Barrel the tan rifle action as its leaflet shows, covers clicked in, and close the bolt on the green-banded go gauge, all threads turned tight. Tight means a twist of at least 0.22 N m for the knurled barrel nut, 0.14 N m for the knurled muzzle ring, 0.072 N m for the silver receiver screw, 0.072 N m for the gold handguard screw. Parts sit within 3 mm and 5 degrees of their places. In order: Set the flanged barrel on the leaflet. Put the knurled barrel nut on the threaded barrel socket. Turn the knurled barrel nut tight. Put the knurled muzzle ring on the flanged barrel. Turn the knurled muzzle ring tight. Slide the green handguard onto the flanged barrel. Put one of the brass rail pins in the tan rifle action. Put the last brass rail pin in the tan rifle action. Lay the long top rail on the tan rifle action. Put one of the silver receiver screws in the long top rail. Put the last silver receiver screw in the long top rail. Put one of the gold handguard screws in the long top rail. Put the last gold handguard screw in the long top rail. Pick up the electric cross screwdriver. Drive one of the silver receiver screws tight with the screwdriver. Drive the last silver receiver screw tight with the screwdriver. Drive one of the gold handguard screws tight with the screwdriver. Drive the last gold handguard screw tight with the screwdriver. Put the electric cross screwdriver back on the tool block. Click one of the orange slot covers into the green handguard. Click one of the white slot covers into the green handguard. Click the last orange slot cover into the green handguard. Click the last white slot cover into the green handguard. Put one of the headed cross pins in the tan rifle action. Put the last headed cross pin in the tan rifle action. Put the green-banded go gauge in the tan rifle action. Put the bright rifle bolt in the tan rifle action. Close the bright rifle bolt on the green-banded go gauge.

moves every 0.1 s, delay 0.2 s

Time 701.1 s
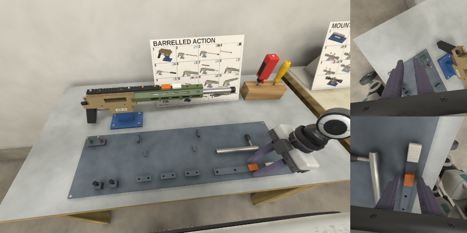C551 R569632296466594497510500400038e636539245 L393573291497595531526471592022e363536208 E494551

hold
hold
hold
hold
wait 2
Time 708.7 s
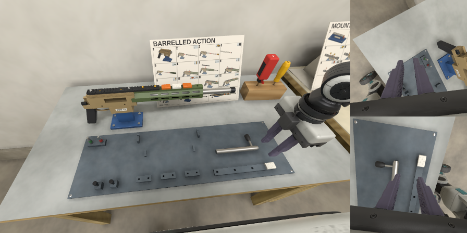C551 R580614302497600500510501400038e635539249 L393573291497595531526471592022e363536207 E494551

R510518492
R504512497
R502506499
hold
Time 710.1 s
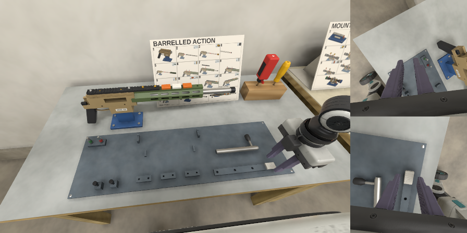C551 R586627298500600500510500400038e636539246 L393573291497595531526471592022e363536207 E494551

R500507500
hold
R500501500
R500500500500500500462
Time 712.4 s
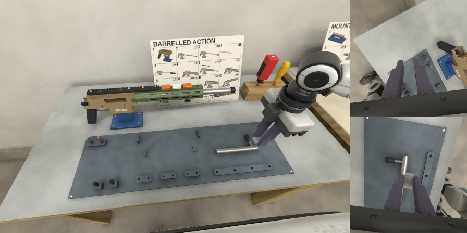C551 R568609314501600499510499400021e628543268 L393574291497595531526471592022e363536207 E494551

R456473540
R457474540
R457475540
R457476540
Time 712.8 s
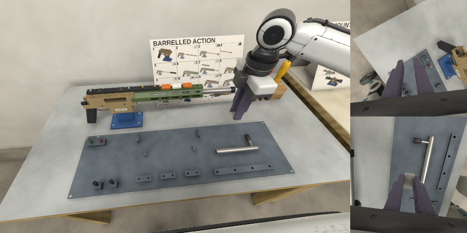C551 R549597332501600499510499400021e610541290 L393573291497595531526471592022e363536208 E494551

R460480538
R465487536e454486516
R474497531e464490510
R483504524
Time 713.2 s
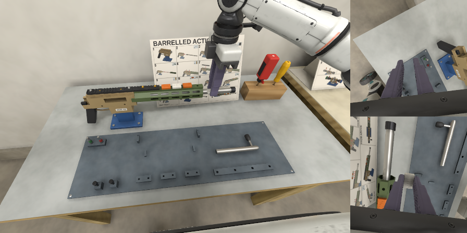C551 R530586349501600499510498400021e587536304 L393573291497595531526471592022e363536208 E494551

R491508516
R497508509
R500506504
hold
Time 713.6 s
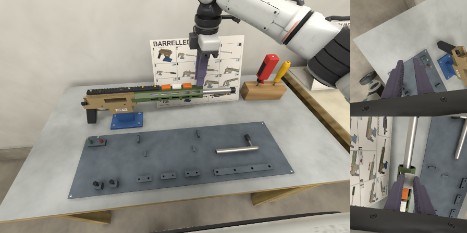C551 R522587359501600499510499400021e573533307 L393573291497595531526471592022e363536207 E494551

hold
hold
R500502500
R500505500500500501500
R500507500
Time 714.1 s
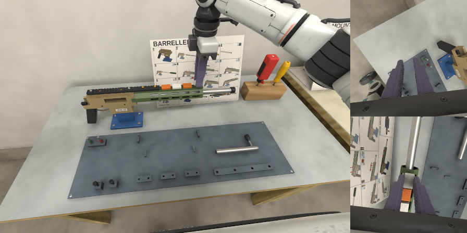C551 R521588360501600500510500400021e573534307 L393573291497595531526471592022e363536207 E494551

R500508500
R500508500
R500510500
R500512500500500500500
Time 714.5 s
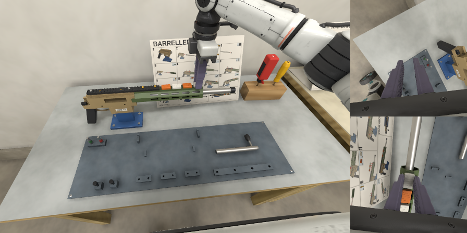C551 R521591360500600500510500400021e574536307 L393573291497595531526471592022e363536207 E494551

R500514500
hold
hold
hold
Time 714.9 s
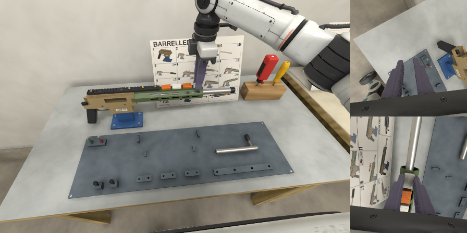C551 R521591361500600501510501400021e574536308 L393573291497595531526470592022e363536208 E494551

R500511500
R500509500
R500507500
R500504500
R500502500
R500501500500500500517
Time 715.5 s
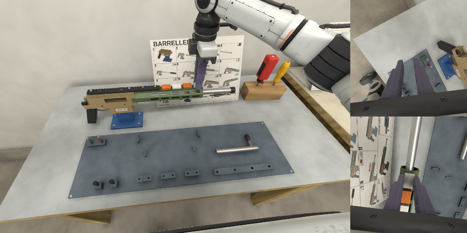C551 R521591360500600501510501400021e574536307 L393573291497595531526471592022e363536208 E494551

R500500500
hold
hold
hold
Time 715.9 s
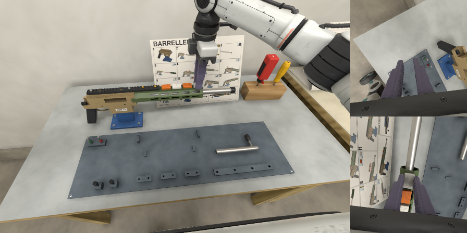C551 R521591360500600501510501400026e574536307 L393573291497595531526471592022e363536207 E494551

R500500500
R500499500
R501495499
R502491497500499501500
R507487492501498502500
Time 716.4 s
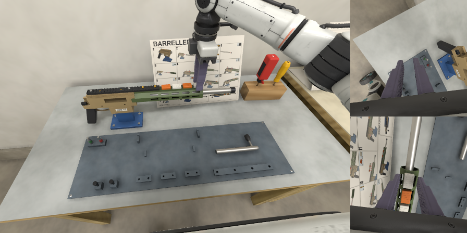C551 R522590360500600501510501400038e574536307 L393573291497595531526471592022e363536207 E494551

R513485485502496504500
R522486475503493506500
R529490466504491508500e559504477
R533496460505490509500
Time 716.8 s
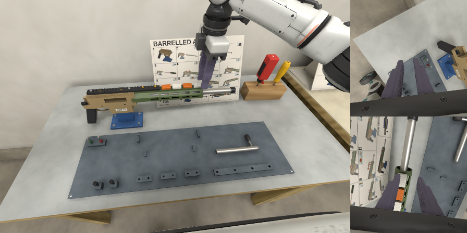C551 R527584353494600504516505401038e587536303 L393573291497595531526471592022e363536207 E494551

R536500456505489510500
R537502454505488510500
R536502455504488510500
R532501460503490509500
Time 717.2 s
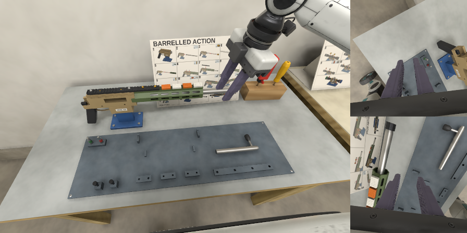C551 R541583337481598511528516405038e609538291 L393573291497595531526471592022e363536207 E494551

R527501466503491508500
R519501476502493506500
R512501485501496503500
R506501493500498501500
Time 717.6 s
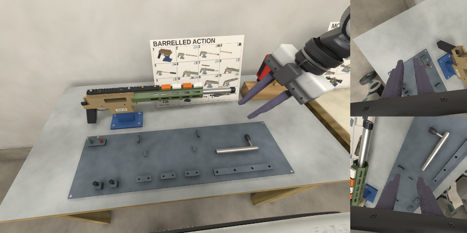C551 R554583321467593514539527412038e629540266 L393573291497595531526471592022e363536207 E494551

R502500498
hold
hold
B500500501
B500500509
